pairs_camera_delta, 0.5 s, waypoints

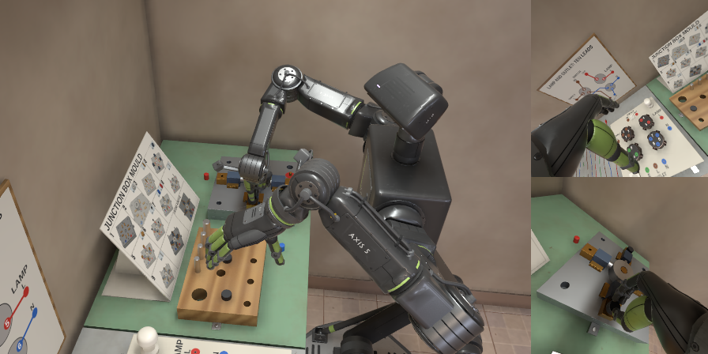R -41 57 1628, -4 77 64, 16 -62 77, 11, tips 13 36 123, 23 60 124, 6 63 124, -10 41 57, -22 42 51. L -33 143 933, -3 77 64, 99 8 -6, 96, tips 15 12 123, 21 -106 124, 4 -106 125, -13 -107 122, -28 -104 102. Base. Camera 1173, 3 -77 -63

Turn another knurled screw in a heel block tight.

R: position x=-1 y=+1 z=+1 rotation rx=-2.5 ry=+48.0 rz=+39.3 grip=-11 thumb thumb_x=+3 thumb_y=+3 thumb_z=-1 index index_x=+0 index_y=+1 index_z=+0 middle middle_x=+0 middle_y=-3 middle_z=-1 ring ring_x=+0 ring_y=+2 ring_z=-1 little little_x=+0 little_y=+0 little_z=+0 | L: position x=-1 y=-1 z=+1 rotation rx=-0.1 ry=+0.0 rz=+0.0 | base forward=+0 left=+0 turn_left=+0.0
